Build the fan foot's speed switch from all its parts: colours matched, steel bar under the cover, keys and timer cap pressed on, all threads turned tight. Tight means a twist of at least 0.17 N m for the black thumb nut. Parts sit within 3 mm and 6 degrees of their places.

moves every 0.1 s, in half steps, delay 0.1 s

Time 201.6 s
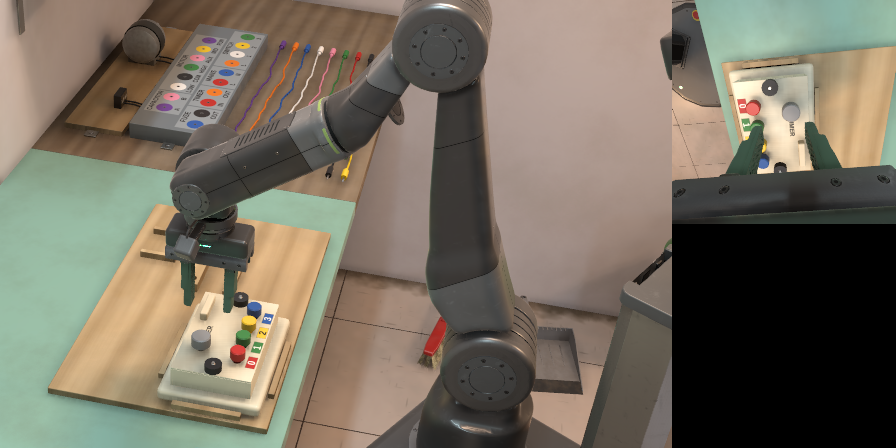C534 R477738548500600500402500518045e540620520

R519452494
R509476495
R503494498
hold
hold
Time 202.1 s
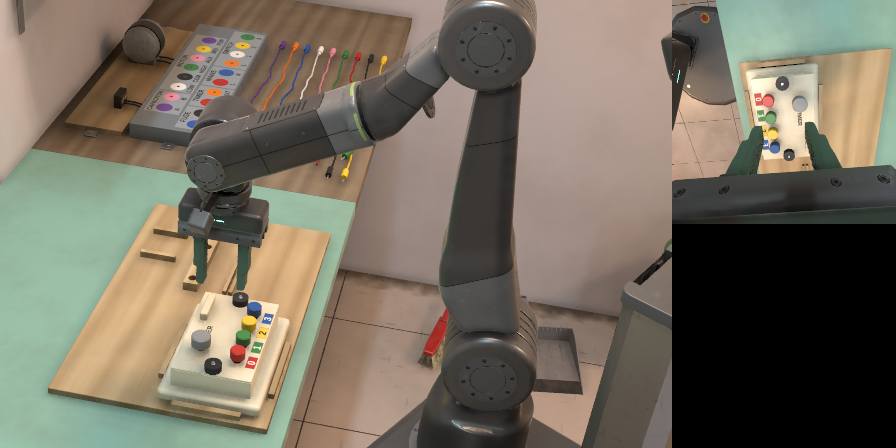C534 R481729547500600500402500518045e551618518

hold
hold
hold
hold
hold
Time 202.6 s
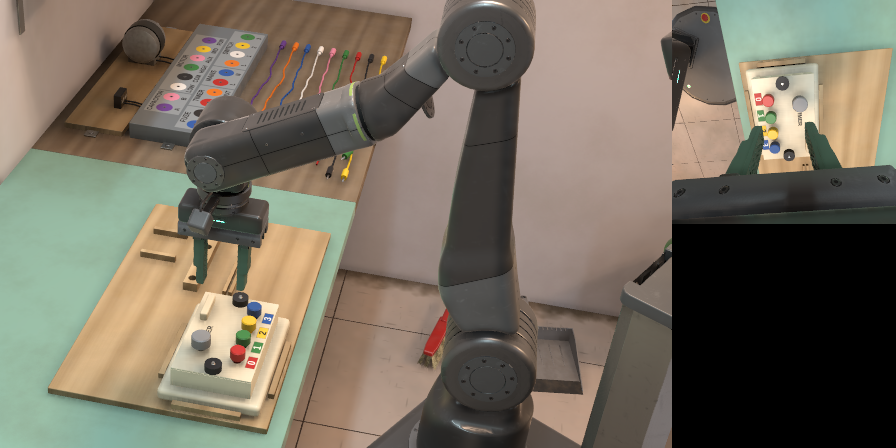C534 R481729547500600500402500518045e551618518

hold
hold
hold
hold
hold
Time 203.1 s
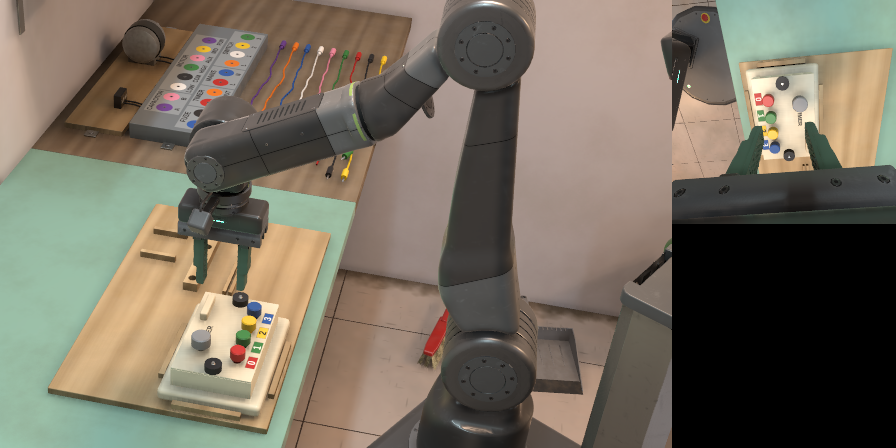C534 R481729547500600500402500518045e551618518

done
